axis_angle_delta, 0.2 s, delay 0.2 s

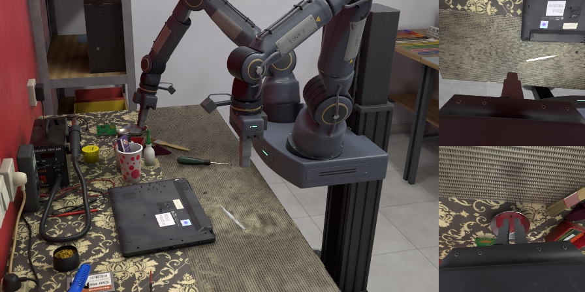R 504 -399 37, 25 5 -97, -18 98 0, 10. L 340 383 233, 0 1 -100, 0 -100 -1, 0. Base. Camera 653 1405 747, -22 -89 -41, -97 24 1

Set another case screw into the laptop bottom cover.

right position: 0.1 0.0 -1.0; rotation: -0.42 -0.90 -0.14 0.1; gripper: 1.0
left position: 0.0 0.0 0.0
base: 0.0 0.0 0.0
